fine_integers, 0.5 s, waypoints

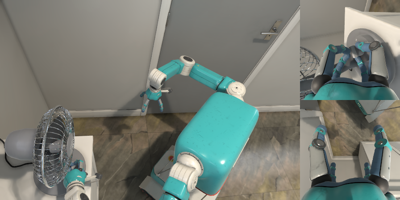R 420 7 -10, 0 0 -100, 0 100 0, 126, tips 0 -73 123, 72 0 123, 0 72 123, -72 0 123. L 436 525 67, 72 -46 -52, -69 -39 -61, 20, tips 0 26 121, 8 0 115, 0 -8 115, -26 0 122. Camera 93 647 982, 28 -53 -80, -78 -61 13
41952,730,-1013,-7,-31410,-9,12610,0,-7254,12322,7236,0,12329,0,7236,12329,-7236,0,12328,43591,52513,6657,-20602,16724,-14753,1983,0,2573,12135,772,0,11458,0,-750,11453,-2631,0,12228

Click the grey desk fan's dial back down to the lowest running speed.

41933,680,-1002,-8,-31412,-19,12610,0,-7253,12323,7235,0,12329,0,7235,12329,-7235,0,12329,43573,52217,6862,-20692,16589,-14767,515,0,1057,11477,565,0,11293,0,-598,11370,-235,100,11087
